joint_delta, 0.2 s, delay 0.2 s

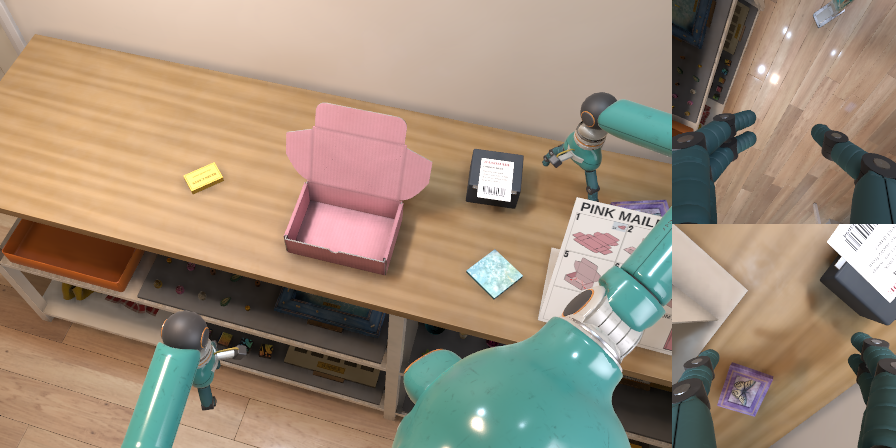R joints 38 117 -50 99 114 -65 8, 330 -577 146, 0 0 -100, 98 -18 0, 126, tips 0 -74 146, 12 72 146, -12 72 146. L joints 72 78 -50 113 92 -94 21, 434 296 170, 2 0 -100, -86 51 -2, 53, tips 0 35 145, 12 -35 147, -12 -35 147. Torso joints 468. Base. Camera -114 365 1459, 44 -31 -84, -62 -79 -4

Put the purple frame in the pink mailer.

R456558362439624608428500t500501500i500499501m500500500 L500500500500500500500501t500500500i500500500m500500500 B500500500
